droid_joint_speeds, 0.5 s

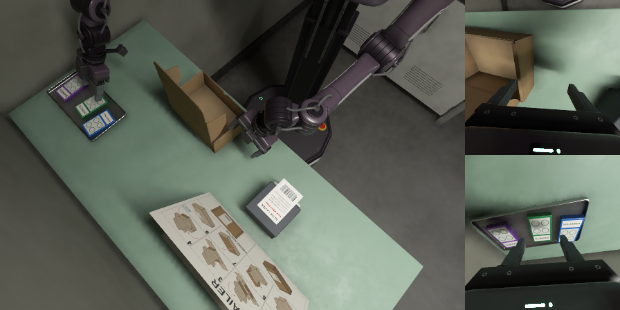R joints 42 71 -72 69 -31 -11 104, 519 -577 82, 43 -18 -88, 39 92 1, 67. L joints 6 -9 -18 86 -47 -76 46, 448 -62 87, 12 -34 -93, 36 89 -28, 100. Torso joints 866. Base. Camera 768 60 902, -30 -15 -94, -47 88 1

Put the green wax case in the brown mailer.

[0.03, -0.13, 0.00, -0.22, 0.00, 0.05, -0.08, 0.39, 0.00, 0.00, 0.00, 0.00, 0.00, 0.00, 0.00, 0.09, 0.000, 0.000, 0.000, 0.000]
